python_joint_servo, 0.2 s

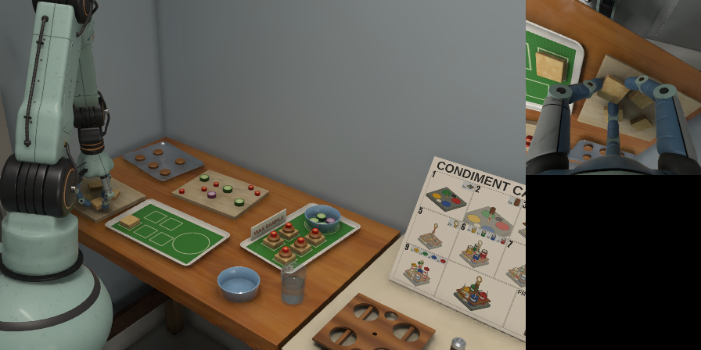R joints -36 16 137 -17 20 -32, 241 195 841, 0 0 -100, 12 99 0, 38, tips 0 -26 146, 24 13 146, -24 13 146. Torso joints 236. Base. Camera -595 -939 1663, 71 51 -48, 60 -80 3
arm.servo_j([-0.627, 0.282, 2.387, -0.289, 0.350, -0.555])
arm.gripper.move(0.038)
arm.move_thumb(0.000, -0.026, 0.146)
arm.move_index(0.024, 0.013, 0.146)
arm.move_middle(-0.024, 0.013, 0.146)
torso.move(0.236)
base.move(0.000, 0.000, 0.000)

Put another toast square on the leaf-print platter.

arm.servo_j([-0.560, 0.205, 2.423, -0.240, 0.382, -0.697])
arm.gripper.move(0.023)
arm.move_thumb(0.000, -0.018, 0.143)
arm.move_index(0.012, 0.007, 0.142)
arm.move_middle(-0.013, 0.008, 0.142)
